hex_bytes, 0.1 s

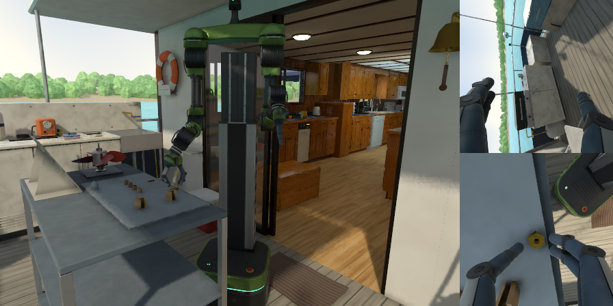R -269 412 1308, 1 100 1, 82 -2 57, 40, tips 0 -29 145, 12 28 146, -12 28 147. L 226 125 1182, -1 37 -93, 1 93 37, 126, tips 0 75 145, 12 -74 147, -12 -74 147. Base. Camera 456, 0 20 98, 100 0 0

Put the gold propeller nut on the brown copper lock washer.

802800830800800800AE9800800800800800800800800800800800800800800800000800800800800800800800800800800800800
